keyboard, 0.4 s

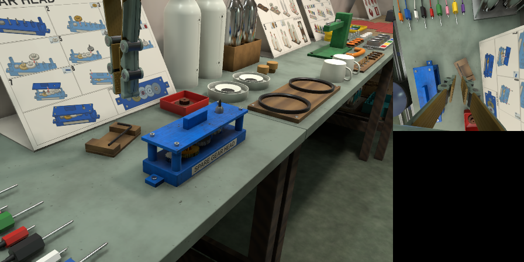R -121 202 630, 1 100 0, -63 1 78, 18. Base. Camera 331, 2 42 91, 100 -4 0

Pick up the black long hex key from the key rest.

> a8 f9 w12 q26
